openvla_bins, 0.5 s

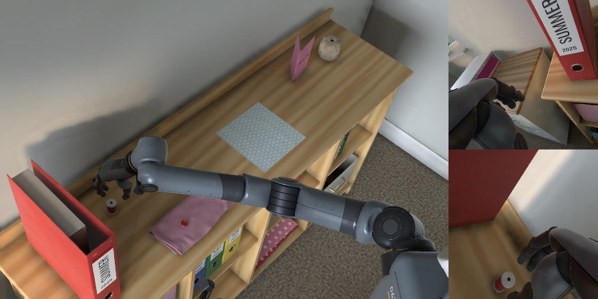R -297 118 1573, -8 63 78, -97 -23 9, 42, tips 17 18 124, 26 77 125, 6 76 124, -13 40 66. L -147 424 1247, -10 62 78, 99 4 9, 96, tips 17 13 122, 29 -106 123, 6 -107 125, -18 -107 121. Camera 1421, 10 -62 -78

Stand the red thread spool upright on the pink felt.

121 129 130 128 128 128 112 127 129 128 128 128 128 128 128 128 128 128 128 128 128 128 128 128 128 255 128 128 128 128 128 128 128 128 128 128 128 128
